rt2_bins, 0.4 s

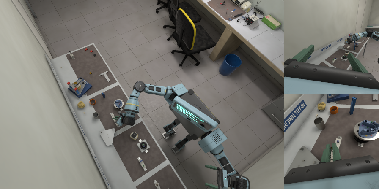R 628 -388 938, 36 -67 -65, -88 -47 1, 8. L 346 386 1272, 67 -74 -7, -71 -62 -33, 110. Base. Camera 779 183 2513, -28 -36 -89, -84 54 4

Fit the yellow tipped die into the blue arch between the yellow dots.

0 117 117 141 128 128 184 242 128 128 128 128 128 128 0 128 128 128
